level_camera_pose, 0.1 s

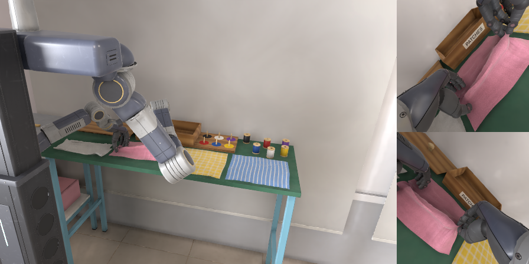R -154 574 1173, 0 100 0, -3 0 100, 0, tips 15 40 123, 22 52 125, 4 52 124, -13 47 122, -28 49 110. L -337 614 1205, 0 100 1, -47 1 -88, 44, tips 15 -17 125, 21 -76 125, 4 -76 125, -13 -77 122, -28 -79 109. Base. Camera 631, 1 40 92, 100 -4 0
R462643543500600500497500600000t500500500i500500500m500500500r500500500l500500500 L416654551500600501453501412044t500500500i500500500m500500500r500500500l500500500 B500500500

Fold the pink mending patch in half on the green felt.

Rt502513495i499491496m500498499 L416655551500600501453501412044i500500501m500500501l500501500
